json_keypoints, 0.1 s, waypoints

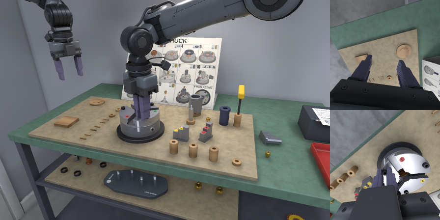R 210 -26 100, 1 -1 -100, 41 91 0, 12. L 331 330 160, 0 0 -100, 91 -40 0, 62. Base. Camera -302 -285 382, 85 31 -43, 34 -94 -2
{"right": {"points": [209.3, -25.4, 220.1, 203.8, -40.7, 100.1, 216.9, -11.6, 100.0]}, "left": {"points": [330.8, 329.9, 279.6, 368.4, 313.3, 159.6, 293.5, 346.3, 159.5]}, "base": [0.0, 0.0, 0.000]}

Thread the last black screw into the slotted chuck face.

{"right": {"points": [208.3, -23.5, 221.0, 199.7, -27.7, 101.0, 217.8, -19.2, 101.0]}, "left": {"points": [330.0, 330.5, 279.5, 367.6, 314.0, 159.5, 292.7, 347.1, 159.4]}, "base": [0.7, 0.4, 0.000]}
